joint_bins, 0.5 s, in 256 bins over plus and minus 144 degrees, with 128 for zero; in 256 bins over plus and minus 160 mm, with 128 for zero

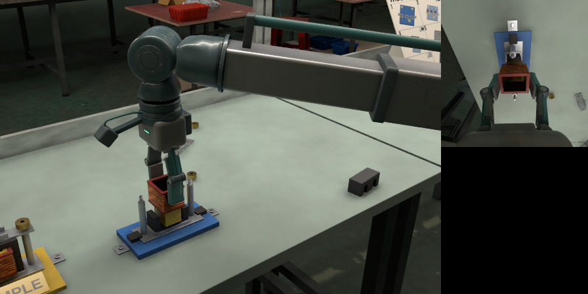R joints 8 97 189 197 0 -97 136, 880 -122 888, -1 0 -100, 58 -81 0, 52. Torso joints 528. Base. Camera 789 571 1303, 0 -90 -44, -100 0 0

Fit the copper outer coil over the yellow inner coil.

128 127 128 128 128 129 128 124 128 128 128 128
